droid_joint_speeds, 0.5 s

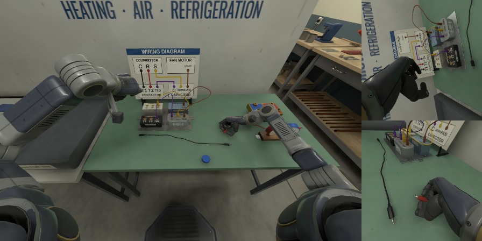R joints 59 61 -76 63 101 -73 -34, 523 -267 0, -28 36 -89, 80 60 0, 9, tips 18 30 106, 18 63 108, 7 44 74, -10 40 66, -22 39 59. L joints 51 89 -62 114 59 -86 -11, 519 210 268, 48 50 -72, -64 76 11, 15, tips 17 -26 106, 17 -68 108, 6 -44 74, -9 -40 66, -21 -38 59. Torso joints 530. Base. Camera 113 -3 570, 67 -2 -74, -2 -100 0

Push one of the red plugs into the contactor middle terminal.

[0.00, -0.01, 0.00, -0.02, -0.01, 0.01, -0.02, 1.00, 0.001, 0.011, 0.000, 0.002, -0.015, 0.000, 0.000, 0.000, 0.000, 0.000, 0.000, 0.000, 0.000, 0.000, 0.000, 0.00, 0.00, 0.00, 0.00, 0.00, 0.00, 0.00, 0.84, 0.000, 0.000, 0.000, 0.000, 0.000, 0.000, 0.000, 0.000, 0.000, 0.000, 0.000, 0.000, 0.000, 0.000, 0.000, 0.000, 0.000, 0.000, 0.000]
